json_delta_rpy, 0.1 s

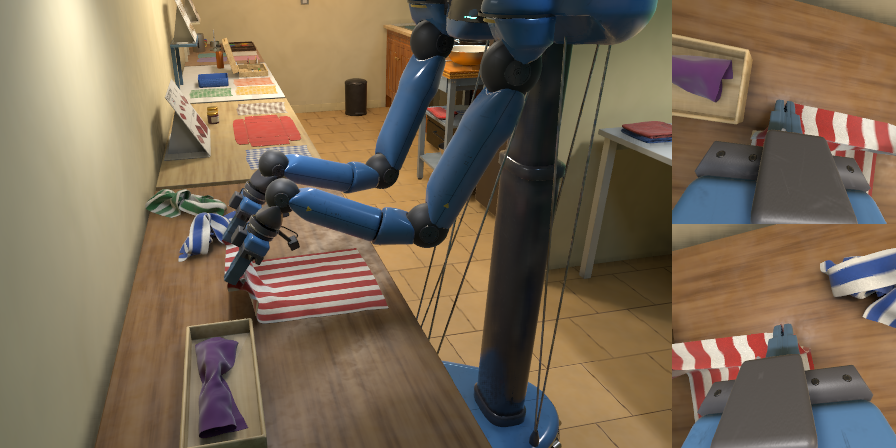R 650 -97 905, 57 0 -82, 0 -100 0, 2. L 650 112 904, 56 0 -83, 0 -100 0, 3. Base. Camera 625 1233 1540, -17 -89 -42, -98 20 -2

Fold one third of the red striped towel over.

{"right": {"position": {"x": -10.5, "y": 0.1, "z": 2.1}, "rotation": {"roll": -0.1, "pitch": -1.3, "yaw": 0.0}, "grip": 0.00}, "left": {"position": {"x": -10.1, "y": -0.4, "z": 3.3}, "rotation": {"roll": 0.0, "pitch": -1.4, "yaw": 0.1}, "grip": 0.04}}
